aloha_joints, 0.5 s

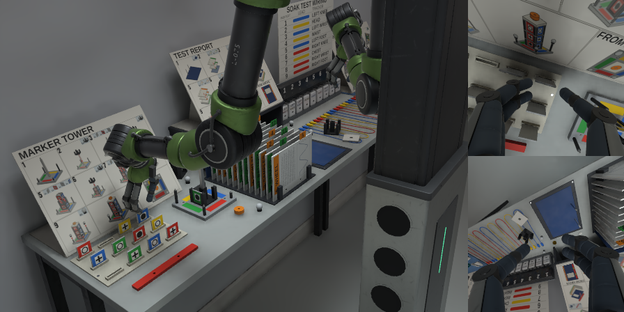R joints 44 -11 128 -29 -85 -114, 328 -514 265, 29 -11 -95, 34 94 0, 49, tips 0 -34 145, 12 33 146, -12 33 146. L joints 3 9 73 42 -71 85, 565 175 62, 17 2 -98, 21 -98 2, 42, tips 0 30 145, 12 -29 146, -12 -29 147. Torso joints 845. Base. Camera -380 841 715, 60 -68 -43, -77 -64 -6
[0.047, 0.159, 1.278, 0.728, -1.231, 1.492, 0.33, 0.000, 0.030, 0.145, 0.012, -0.029, 0.146, -0.012, -0.029, 0.147, 0.776, -0.184, 2.238, -0.512, -1.482, -1.993, 0.39, 0.000, -0.034, 0.145, 0.012, 0.033, 0.146, -0.012, 0.033, 0.146, 0.845, 0.000, 0.000, 0.000]

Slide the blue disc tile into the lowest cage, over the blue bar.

[0.047, 0.177, 1.179, 0.754, -1.166, 1.428, 0.33, 0.000, 0.030, 0.145, 0.012, -0.029, 0.146, -0.012, -0.029, 0.146, 0.777, -0.184, 2.238, -0.512, -1.482, -1.993, 0.39, 0.000, -0.034, 0.145, 0.012, 0.032, 0.146, -0.012, 0.032, 0.146, 0.845, 0.000, 0.000, 0.000]
